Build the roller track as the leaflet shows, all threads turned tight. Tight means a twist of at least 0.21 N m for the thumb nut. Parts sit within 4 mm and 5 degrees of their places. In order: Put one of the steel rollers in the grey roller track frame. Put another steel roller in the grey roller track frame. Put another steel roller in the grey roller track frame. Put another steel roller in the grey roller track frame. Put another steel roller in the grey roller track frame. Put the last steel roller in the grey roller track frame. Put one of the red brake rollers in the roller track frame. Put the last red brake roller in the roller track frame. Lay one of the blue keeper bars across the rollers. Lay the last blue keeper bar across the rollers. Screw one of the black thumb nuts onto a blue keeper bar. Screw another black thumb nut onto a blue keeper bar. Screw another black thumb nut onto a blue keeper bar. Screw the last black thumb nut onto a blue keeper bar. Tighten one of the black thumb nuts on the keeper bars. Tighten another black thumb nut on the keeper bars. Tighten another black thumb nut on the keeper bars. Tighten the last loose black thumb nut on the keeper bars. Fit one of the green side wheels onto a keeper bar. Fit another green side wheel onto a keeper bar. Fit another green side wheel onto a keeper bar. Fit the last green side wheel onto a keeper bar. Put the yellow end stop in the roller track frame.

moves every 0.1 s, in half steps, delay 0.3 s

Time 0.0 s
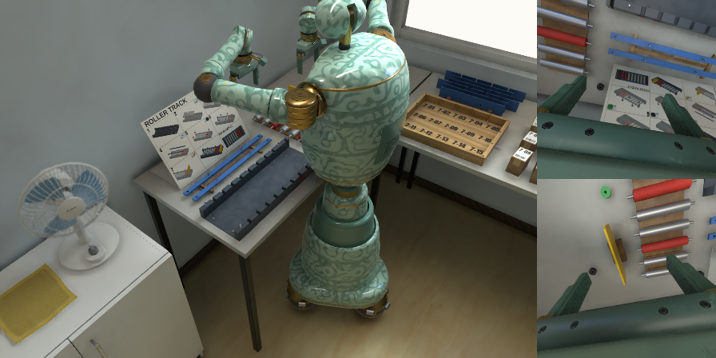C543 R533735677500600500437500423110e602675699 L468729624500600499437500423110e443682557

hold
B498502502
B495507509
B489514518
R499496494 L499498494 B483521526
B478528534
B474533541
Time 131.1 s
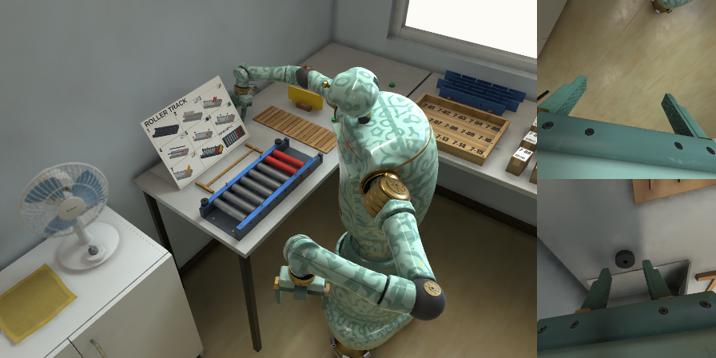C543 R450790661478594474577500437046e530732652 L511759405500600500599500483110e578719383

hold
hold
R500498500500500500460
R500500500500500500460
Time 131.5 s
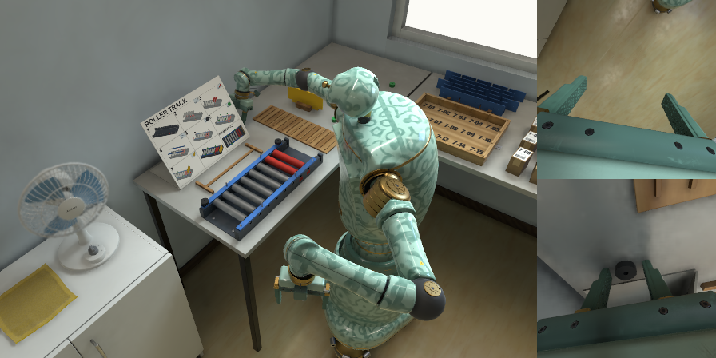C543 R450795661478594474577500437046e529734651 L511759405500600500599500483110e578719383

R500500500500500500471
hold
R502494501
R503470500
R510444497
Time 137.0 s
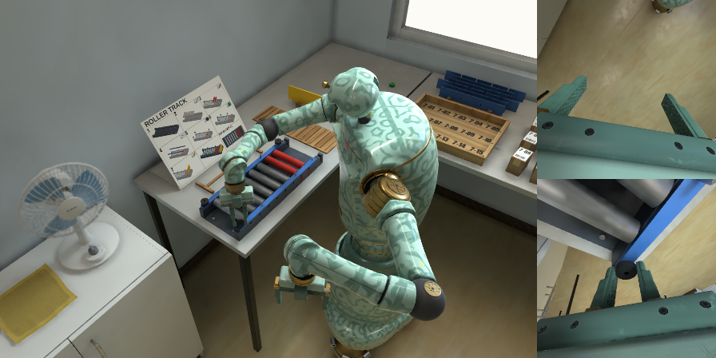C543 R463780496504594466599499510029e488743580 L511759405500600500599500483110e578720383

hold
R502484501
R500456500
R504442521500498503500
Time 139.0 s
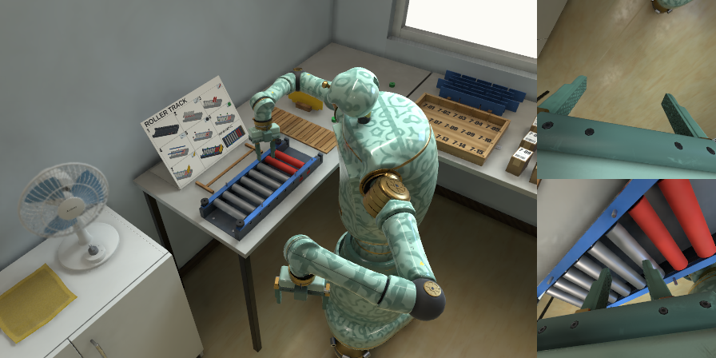C543 R487771574502597475592508537046e520731646 L511759405500600500599500483110e578720383

R558504615506486502500
R559504614506486502500
R562506613506486502500e622432496
R564506610506486502500e615444485
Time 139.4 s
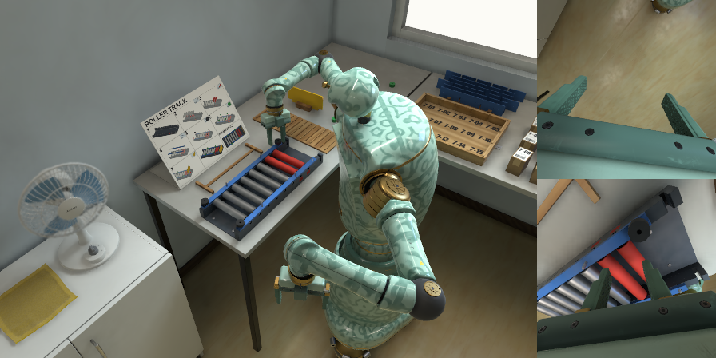C543 R498772598502598478588509547046e547719658 L511759405500600500599500483110e578720383

R568504608506486502500
R572504606506486502500
R576504604506486502500
R579504601506486502500
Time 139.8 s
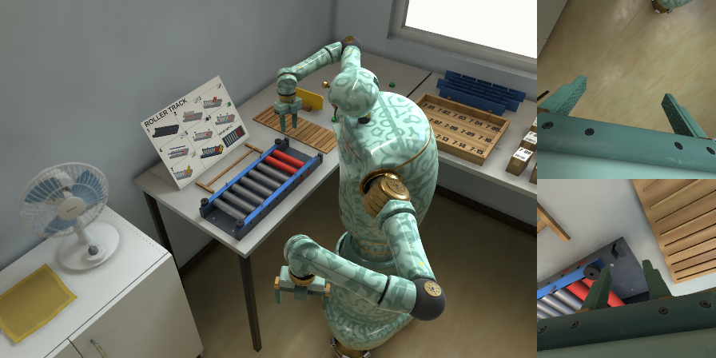C543 R511774622502598482583509556046e573705658 L511759405500600500599500483110e578720383

R581504598504486501500e568472461
R585504596504486501500e559480462
R589504591506486502500e554484463
R592504587506486502500e547484463
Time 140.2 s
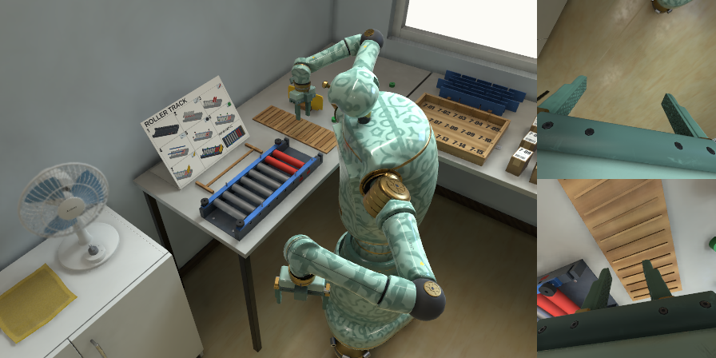C543 R527775643501599485576509564046e592695650 L511759405500600500599500483110e578720383

R596504582506486499500e540488468
R598504576506486499500e536494470
R602504574504486501500e535498471
R606504569504486501500e520486475
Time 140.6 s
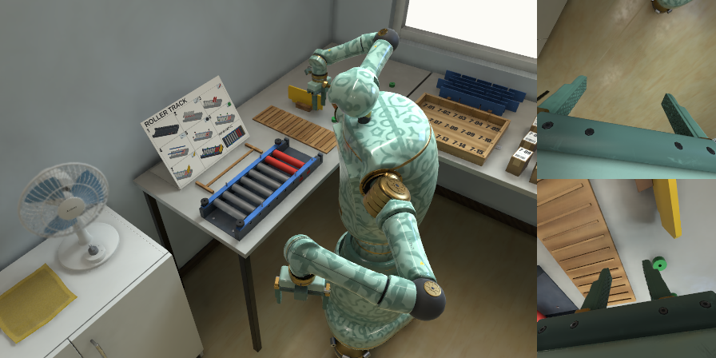C543 R544776660500599488570509570046e604691642 L511759405500600500599500483110e578719383

R607504568506486499500e492458484
R605504566506486499500e481460493
R606502569506486499500e494490498
R607502568504486501500
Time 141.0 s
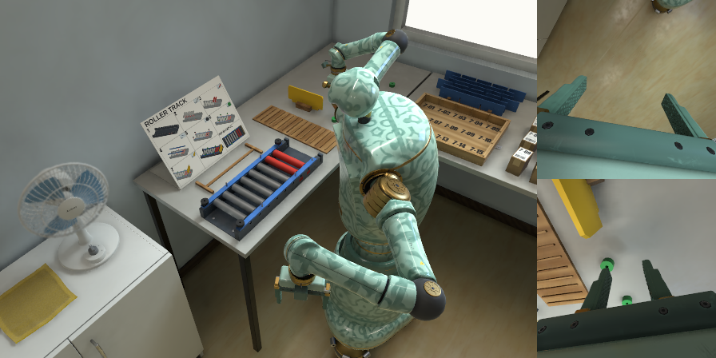C543 R568777677500600491562507578046e611690635 L511759405500600500599500483110e578720383

R607504568504486501500
R605506566504486501500
R605506566506486499500
R601506565504488498500
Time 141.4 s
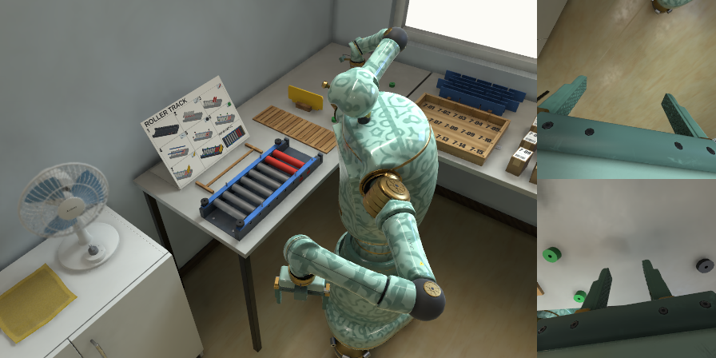C543 R588778690500600494555505583046e610687635 L511759405500600500599500483110e578720383

R598506563504488498500
R581514552503490500500
R555524537503492500500
R528524522
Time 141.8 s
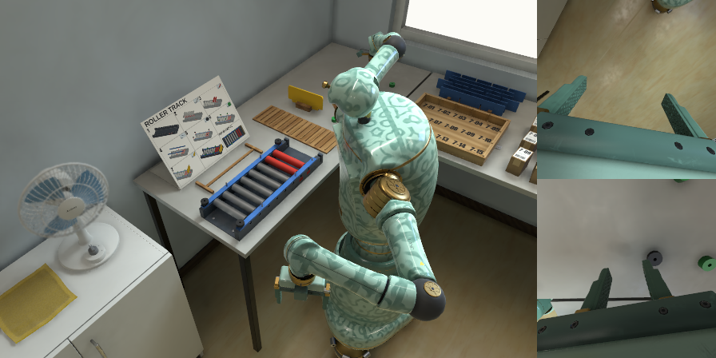C543 R613779706500600498546502589046e611697638 L511759405500600500599500483110e578720383

R508514509
hold
hold
hold
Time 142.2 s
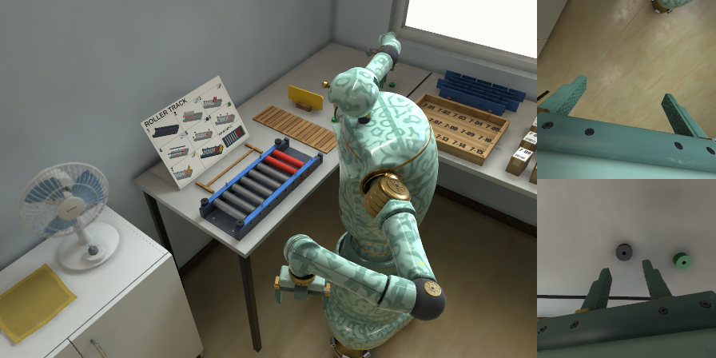C543 R624783713499600500542501591046e607709645 L511759406500600500599500483110e578720383

hold
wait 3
R489524501
R483548502
R486554502500498500500
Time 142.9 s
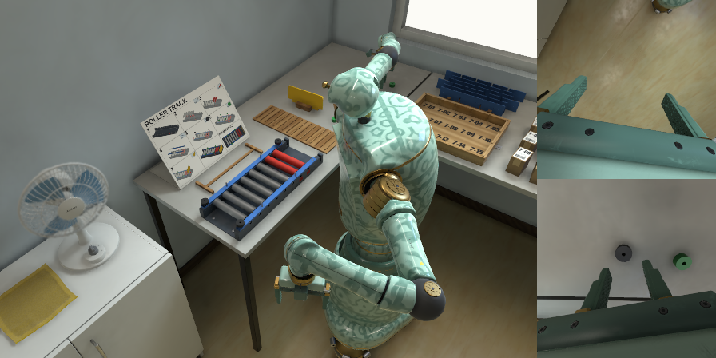C543 R624784713500600500542500591046e607710645 L511759405500600500599500483110e578720383

R496544502
R501532498
R501524498
R500514500
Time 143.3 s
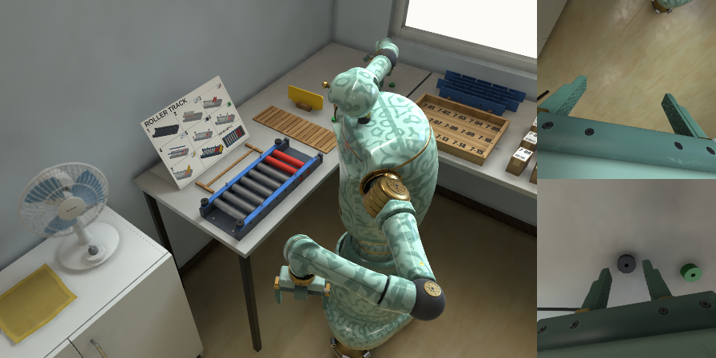C543 R621792713500600500541501591046e606714646 L511759406500600500599500483110e578720383

hold
hold
hold
hold
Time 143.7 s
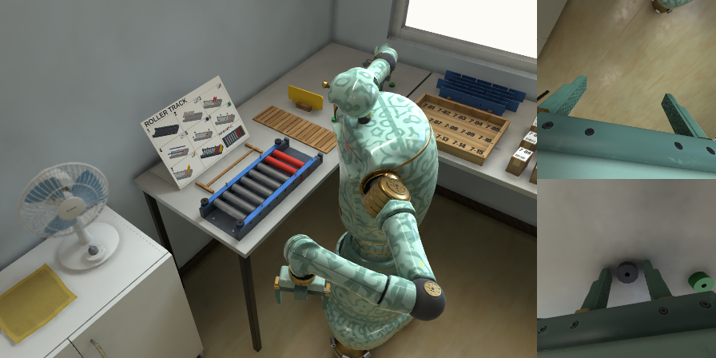C543 R621797713500600500541500591046e606718646 L511759405500600500599500483110e578720383

hold
R503498500
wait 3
R500500500500500500460
R500500500500500500460
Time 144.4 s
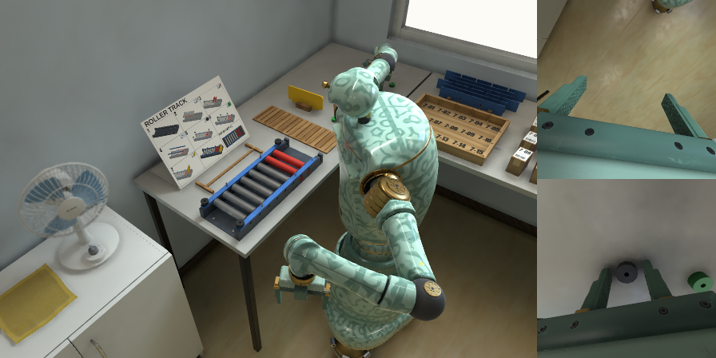C543 R621797713500600500541500591046e606718646 L511759405500600500599500483110e578720383

R500500500500500500460
R500500500500500500490
R498486499500500500490
R497460498500498500490
R482448484500488500500
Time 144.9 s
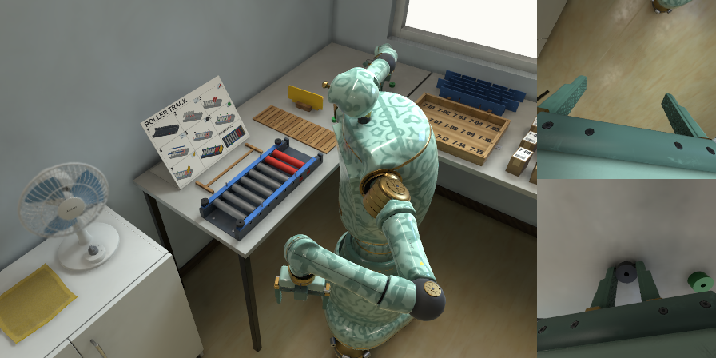C543 R621797713500600500541500591029e606718646 L511759405500600500599500483110e578720383

R455454457500474500500e542422459
R428466437502460501500e546418447
R415478427500450503500e524418456
R407490421499446502500e491412473
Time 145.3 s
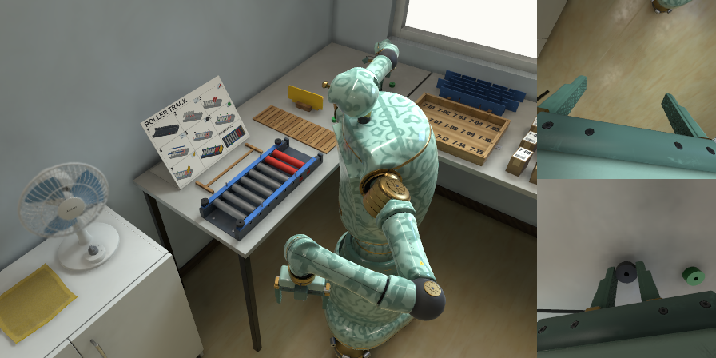C543 R620791712500600500538500593028e608711644 L511759406500600500599500483110e578720383

R407494418496446502500e471412482
R405494417496446502500e456416491
R407494418497446500500e446422494
R408494416499446502500e440430496
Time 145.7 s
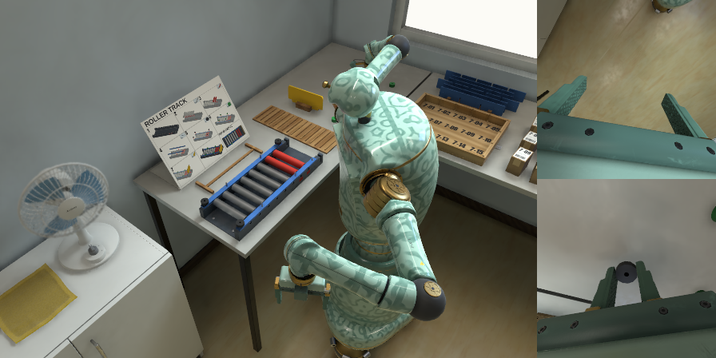C543 R603785697500600501505499600028e613692635 L511759405500600500599500483110e578720383

R408494416498446503500e438440495
R408494419498446503500e440450496
R408494419497446500500e444460497
R410494420497448500500e447468497
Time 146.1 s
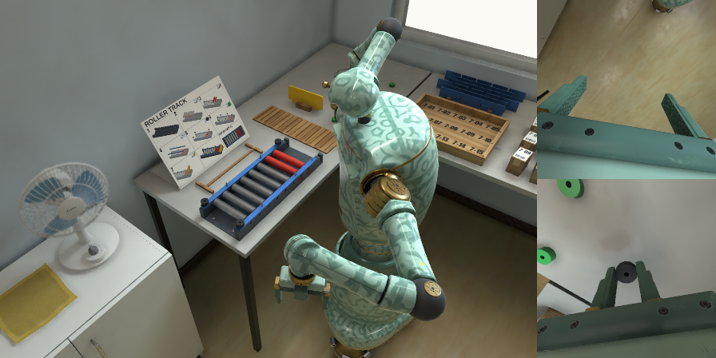C543 R584784680500600501466499594028e601675634 L511759405500600500599500483110e578720383

R411494422499450502500e447472500
R421494432499454502500e452478501
R438496447499464502500
R460498464499476502500
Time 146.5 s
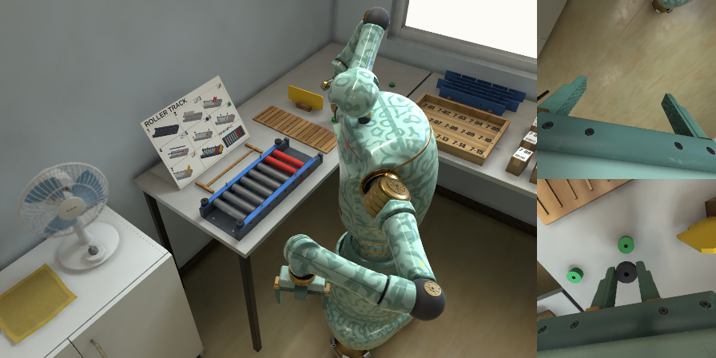C543 R564782663500600500433500574028e588666633 L511759405500600500599500483110e578720383

R481500483
hold
hold
hold
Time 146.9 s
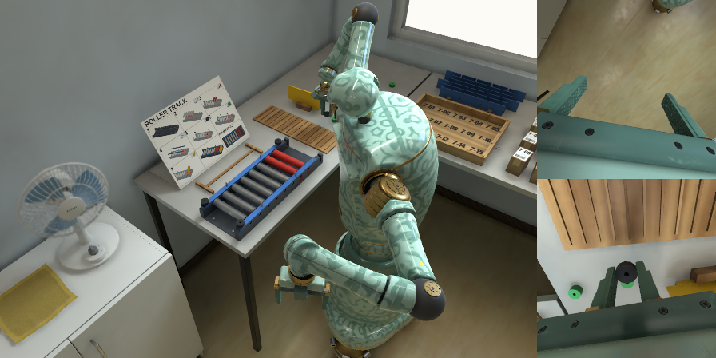C543 R551781651500600500416500554028e579662633 L511759405500600500599500483110e578719383

hold
hold
B500504494
B500511483
B500520470
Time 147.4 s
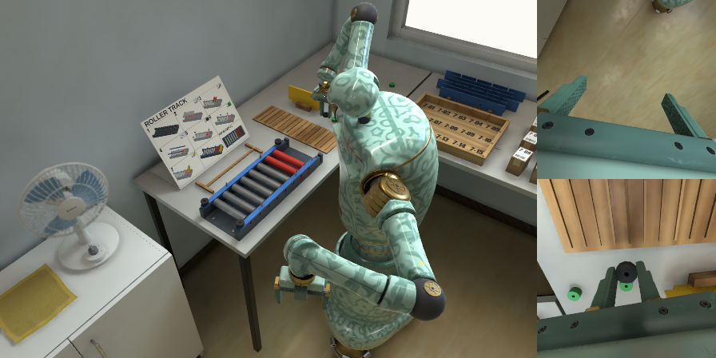C543 R550781650500600500415500553028e579662633 L511759405500600500599500483110e578719383

B500528459
B500535448
B501541438
R500498500 B501545431
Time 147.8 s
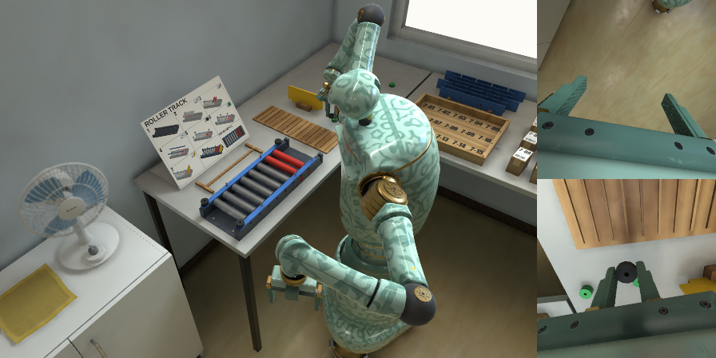C543 R557781648500600500418500557028e584662629 L506759405500600500598500479110e572719379

B501549426
B502551423
B502551422
B502550424
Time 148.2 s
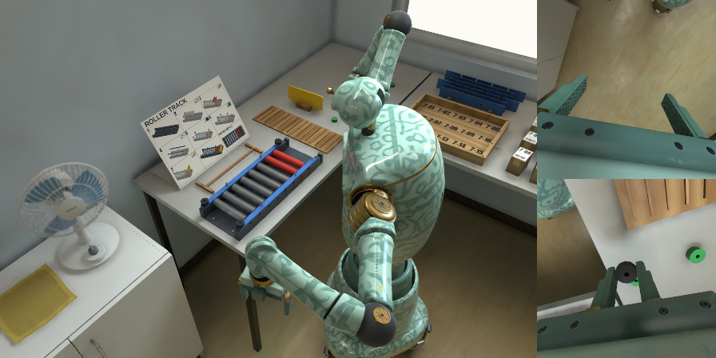C543 R580781635500600500429500570028e603662612 L487759405500600500592500462110e548719368

B501547428
B501543435
B501538443
B500531453
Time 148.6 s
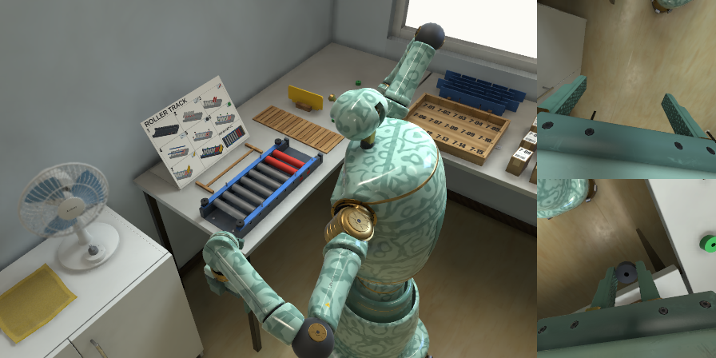C543 R608781610499600500449500586028e624662585 L460759411500600500580500440110e514719361

B500524464
B500515477
B500507490
hold
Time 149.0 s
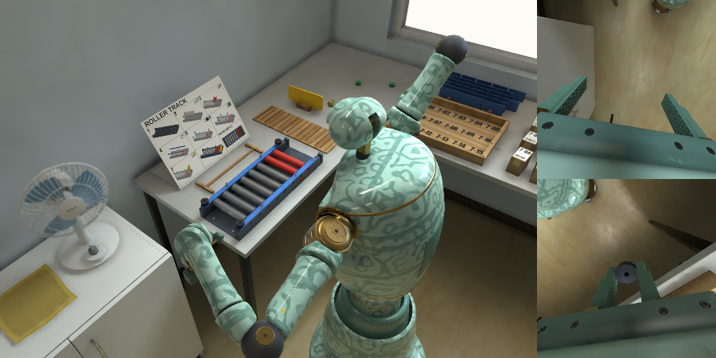C543 R621781593500600500462500593028e634662562 L446759417500600500570500429110e487719360

hold
hold
hold
R496494499499498502500e531514476
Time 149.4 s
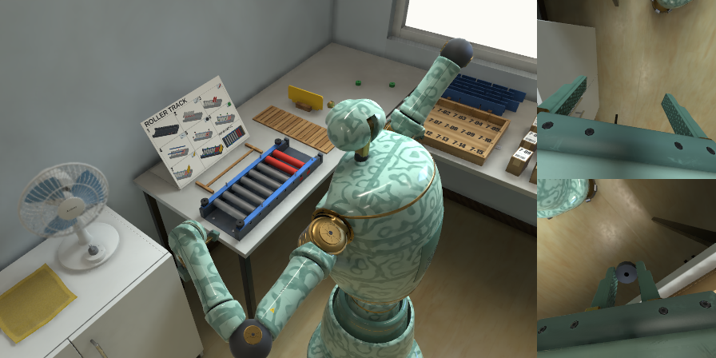C543 R625781588500600500466500594028e636662556 L442759420500600500567500426110e481719360

R494488501e564534453
R496484502500496500500e589560437
R496484502498496499500e607600426
R496486505500498497500e609642428
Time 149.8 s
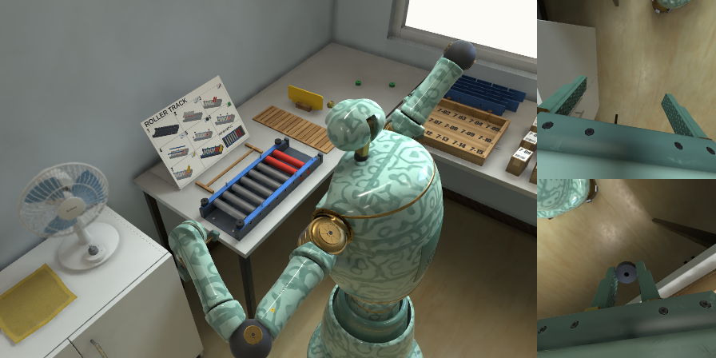C543 R624780588499600500465500594028e638663555 L442759420500600500567500426110e481720360

R497486508e588652444
R495486506501500498500e557634466
R485484506501496498500e533610490
R451486518500480500500e508566542
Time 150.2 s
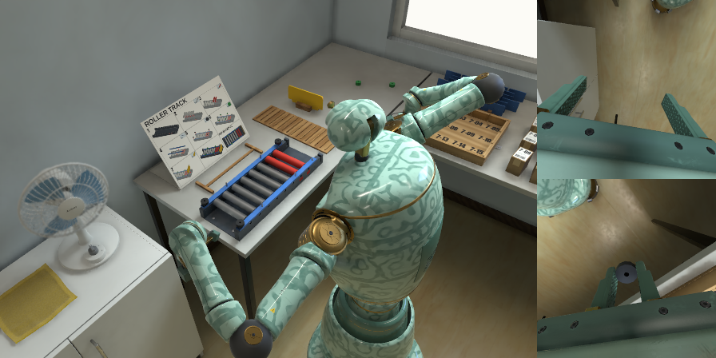C543 R623778588499600499463500593028e660683540 L442759420500600500567500426110e481720360

R414488532500464500500e486526593
R391494537500454500500e468508620
R383498531500450500500e455510624
R380500521499448502500e444514621
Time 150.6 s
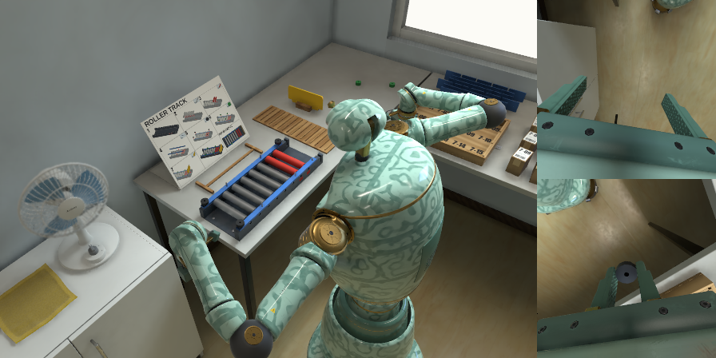C543 R616774591500600500454500589028e667706539 L442759419500600500567500426110e481719360

R381500510499448502500e435518614
R380500498500446503500e427520605
R380500488500446503500e420526597
R382502477499446502500e406534592
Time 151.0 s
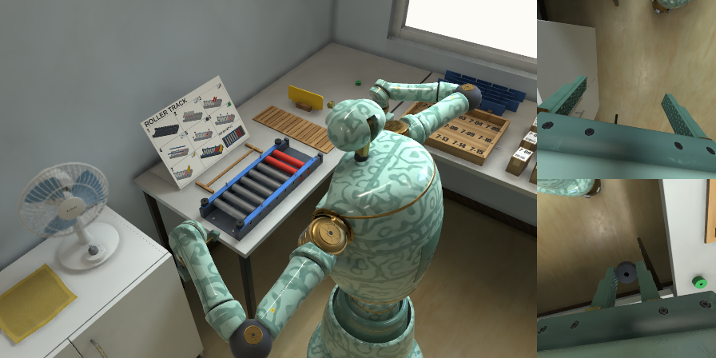C543 R592774597500600500425500566028e658708565 L442759420500600500567500426110e481720360

R383500468500448500500
R385500462500448500500
R388500459499450502500
R393500458499452502500
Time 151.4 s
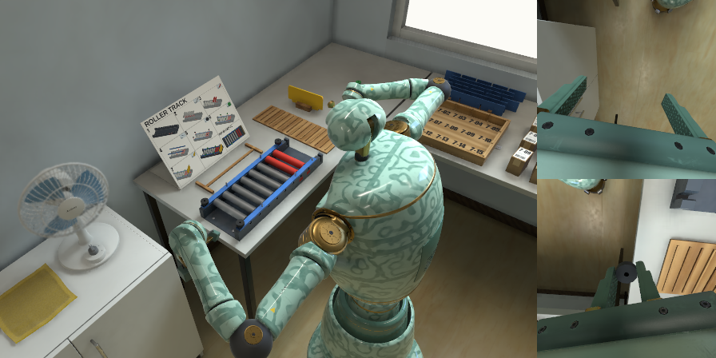C543 R566774594500600500405500532028e641714587 L442759420500600500567500426110e481719360

R404500461500456503500
R425506470500466503500
R450510479500476500500
R477506490500488500500
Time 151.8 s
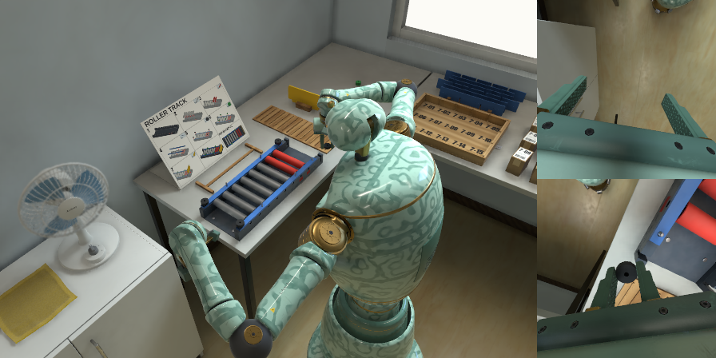C543 R546774587501600500400501500028e617722600 L442759420500600500567500426110e481719360

R494502498
hold
hold
R500498500
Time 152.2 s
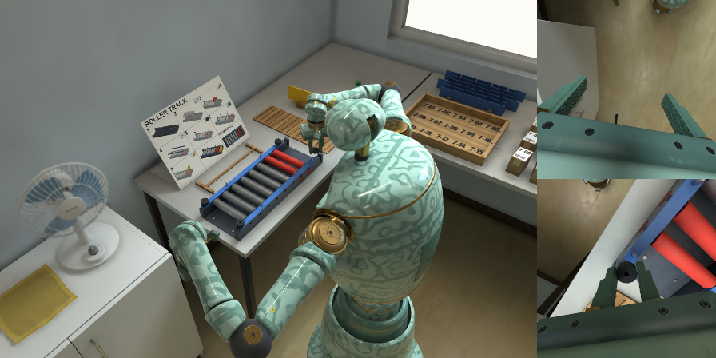C543 R534775582501600500402501481028e603726604 L442759420500600500567500426110e481719360

hold
R496504495
R490510490
R487514487
R485516486
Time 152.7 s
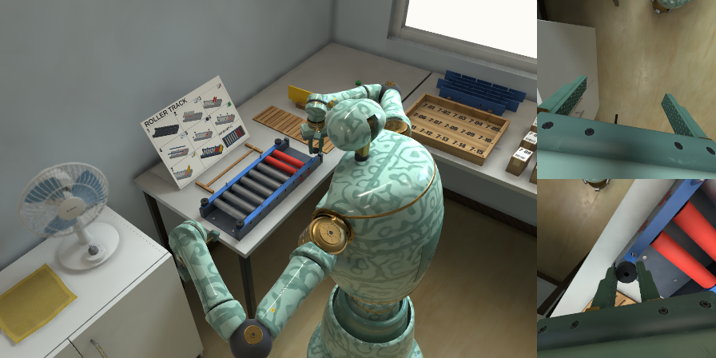C543 R534775582500600500402500481028e603726604 L442759420500600500567500426110e481719360

R490516490
R495514496
R500512500
R501508498
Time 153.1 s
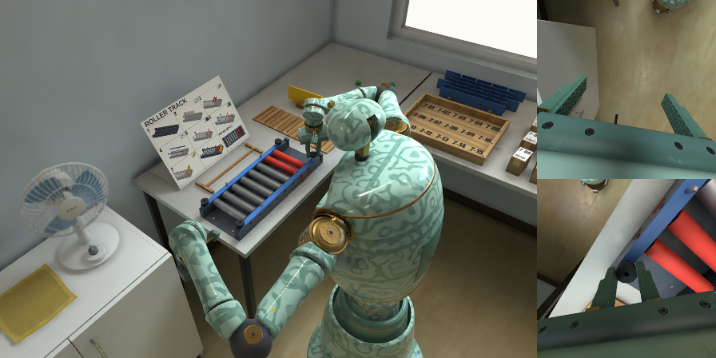C543 R531778580500600500402500481028e600727604 L442759420500600500567500426110e481719360

R501506498
R501504498
R500504500500510500500
R500502500500526500500
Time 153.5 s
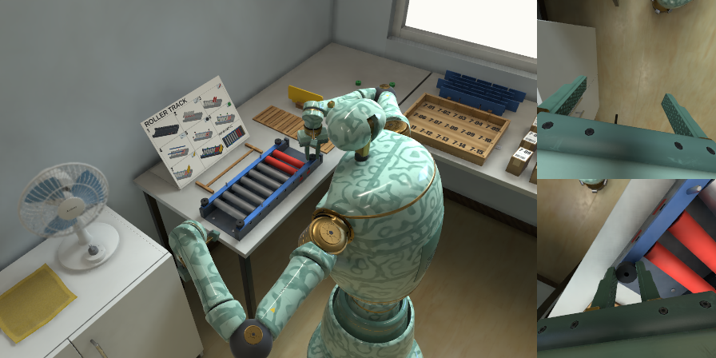C543 R531781580500600500402500482028e599729604 L442759420500600500567500426110e481719360

R500502500500554500500
R500502500500586500500
R500502500502606501500
R500502500502610501500
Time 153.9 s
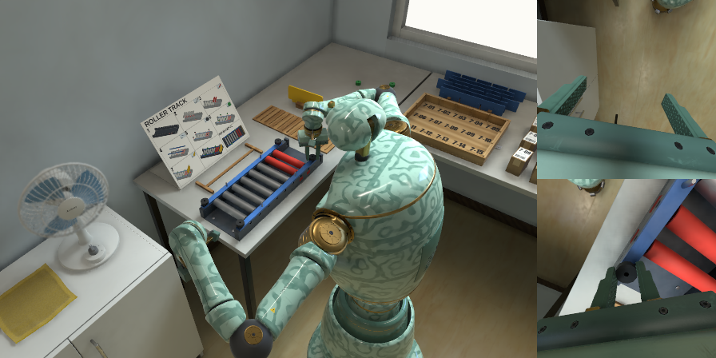C543 R531781580500600500400500495028e599729604 L442759420500600500567500426110e481719360

R500502500502612501500
R500502500500612503500
R500502500500612503500
R500502500502612501500
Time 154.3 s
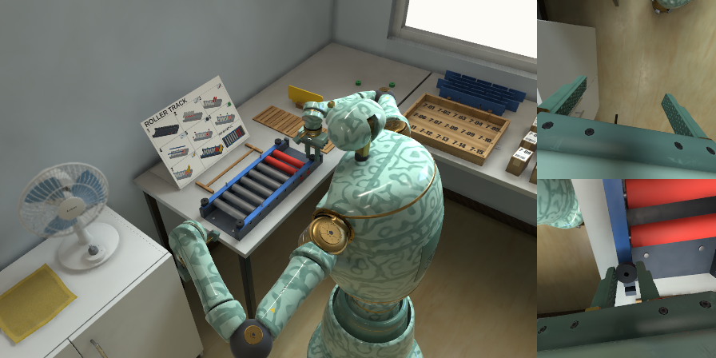C543 R531781580500600500417500556028e599732603 L442759420500600500567500426110e481719360

R500502500502610501500
R500502500502610501500
R500502500502612501500
R500502500502612501500
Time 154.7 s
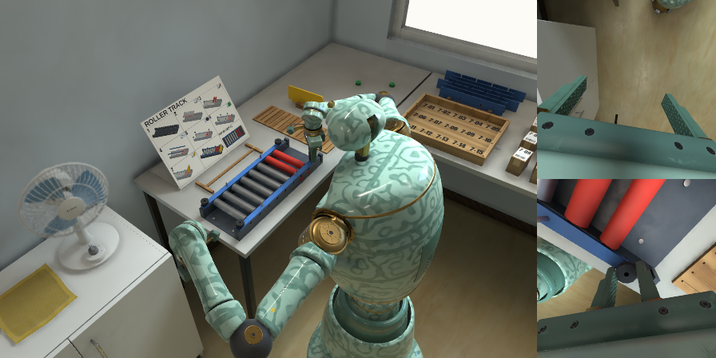C543 R531781580501600500493500600028e599735603 L442759420500600500567500426110e481719360

R500502500502612501500
R500500500500612500500e497510498
R500500500500612500500e498502499
R501500498501610498500e496502499
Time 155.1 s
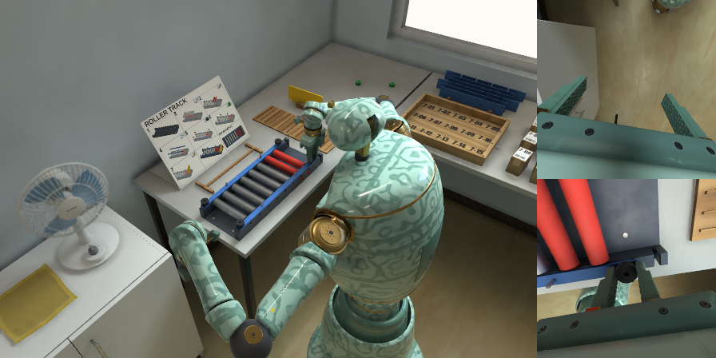C543 R531781580500600500559500580028e599739602 L442759420500600500567500426110e481719360

R501500498501610498500e497500500
R501500498501610498500e499500502
R501500498500610500500e500502500
R500500500500610500500e498500499
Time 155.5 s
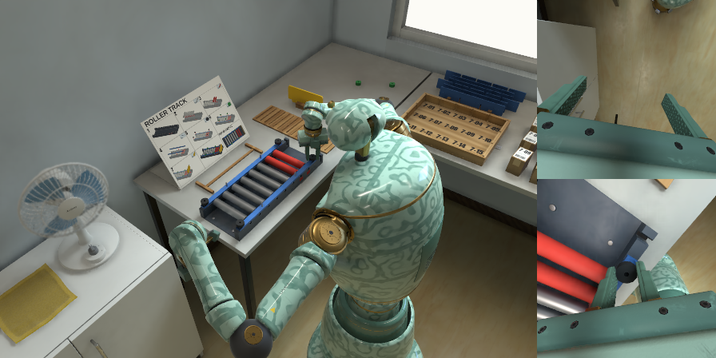C543 R531781580500600499600500502028e599741601 L442759420500600500567500426110e481719360

R500500500500610500500e500498500
R500500500500610500500
R500500500500610500500
R500500500500610500500
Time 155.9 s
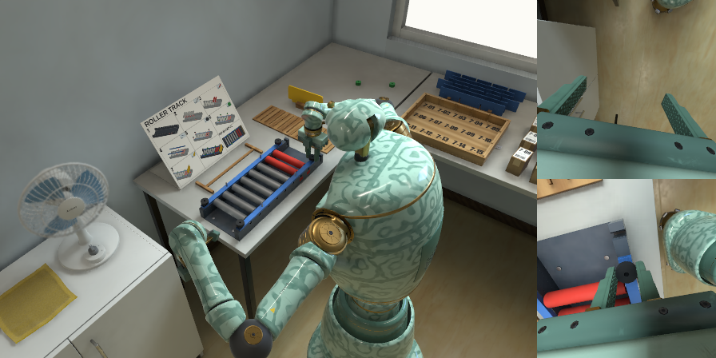C543 R531781580500600500570500429028e599741601 L442759420500600500567500426110e481720360

R500496500500584500500
R500492500500538500500
R500490500
hold
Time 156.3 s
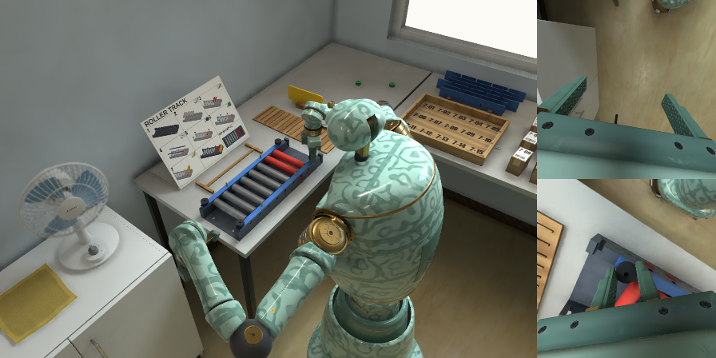C543 R531781580500600500507500400028e598744600 L442759420500600500567500426110e481719360

hold
R500494500500484500513 L500502520500474500460
R500498500500464500500 L496506545500446500460
R500500500500432500500 L491508567500422500460
R500504500500406500500 L489510580501406498464
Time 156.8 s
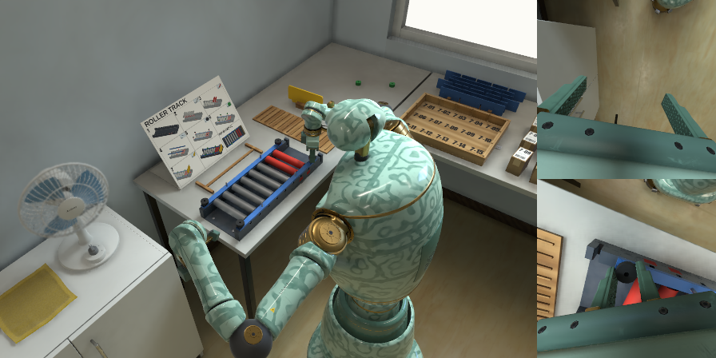C543 R531781580500600500490500400028e598745600 L442759420500600500567500426110e481720360

R503500500498392499500 L488510587501396498500
R503500500498390499500 L490510588503394500500
R500500500499392502500 L490510588502394501500
R500500500499392502500 L489510590502394501500e449482569
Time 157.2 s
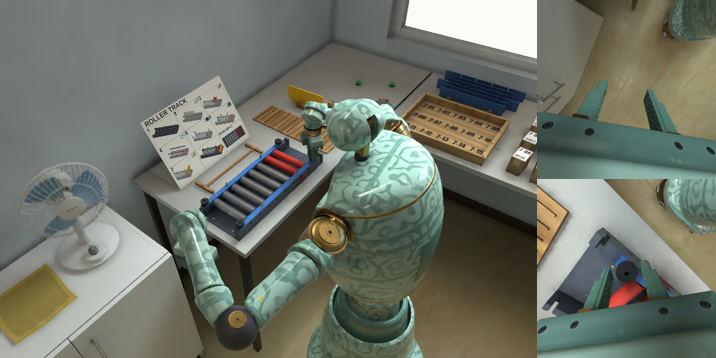C543 R531781580500600500535500407041e598742601 L440761433500600500595500469041e472715368

R500498500500390500500 L489510590502394501500e453488575
R500498500500390500500 L489508590503392500500
R501498498500392500500 L490510588501392498500
R501498498500390500500 L489510590500392500500
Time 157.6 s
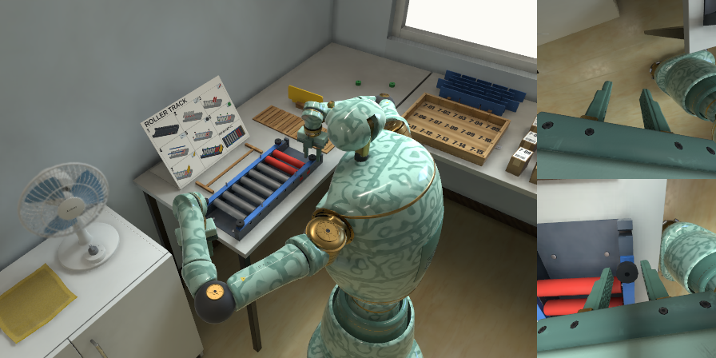C543 R531782580500600499592500460041e599737602 L438763451500600500589500545042e460711382

R501500498499390502500 L489510590502394501500
R502500501499392502500 L489510590502394501500
R502498501500390500500 L489510590502392501500
R500498500500390500500 L489510590502392501500
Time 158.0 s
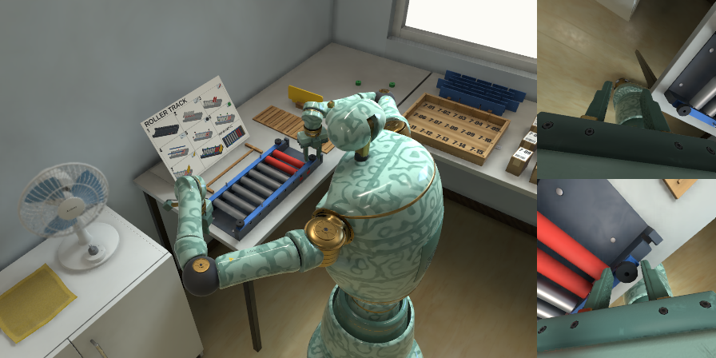C543 R531781580501600500592500539041e599733603 L436766470501600499531501595042e451712400

R501500498500392500500 L490510588502392501500
R501500498500392500500 L490510588502392501500
R501498498500392500500 L490508588502394501500
R500498500498390499500 L487508589503394500500
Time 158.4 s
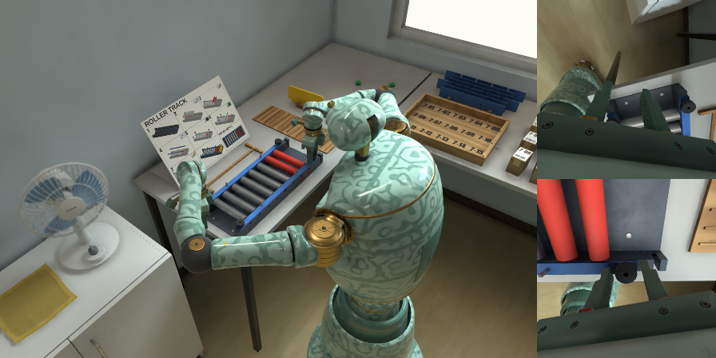C543 R531781580500600500536500593041e599730604 L434768490500600499455501589042e447716418

R500498500498390499500 L488510587503396500500
R500498500499390502500 L489510580500402500500
R500498500499392502500 L491508567500420500500
R503500500500392500500 L495504549502440501500
